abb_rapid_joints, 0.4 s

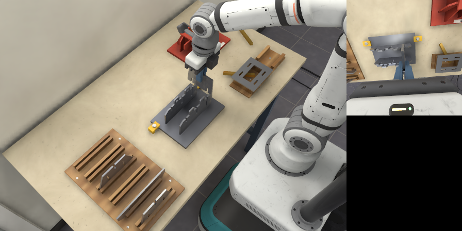R joints -8 -2 125 0 57 9, 411 51 164, 0 0 -100, -2 -100 0, 5. Torso joints 434. Camera 71 586 928, 35 -41 -85, -76 -64 0
MoveAbsJ [-8.3,-2.1,124.9,0.0,57.4,9.2], vmax, fine, tool0;
g_MoveTo 4.9;
Set_torso [434.5];

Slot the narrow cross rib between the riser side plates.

MoveAbsJ [-8.1,-0.2,127.1,-0.2,53.4,9.3], vmax, fine, tool0;
g_MoveTo 0.0;
